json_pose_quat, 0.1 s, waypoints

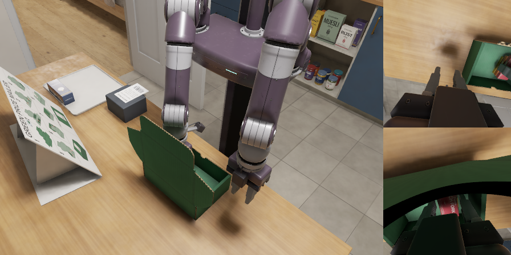R 424 88 862, -1 -1 -100, -2 -100 1, 58. L 418 331 955, 0 0 -100, -1 -100 0, 34. Base. Camera 864 532 1617, -55 -48 -68, -68 73 3
{"right": {"position": [0.424, 0.088, 0.862], "rotation": [0.003, 1.000, -0.012, -0.003], "gripper": 0.058}, "left": {"position": [0.418, 0.331, 0.955], "rotation": [0.001, -1.000, 0.004, 0.001], "gripper": 0.034}, "base": [0.000, 0.000, 0.000]}

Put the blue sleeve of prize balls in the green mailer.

{"right": {"position": [0.424, 0.089, 0.863], "rotation": [0.001, 1.000, -0.012, -0.002]}, "left": {"position": [0.418, 0.332, 0.955], "rotation": [-0.003, -1.000, 0.008, -0.002]}}
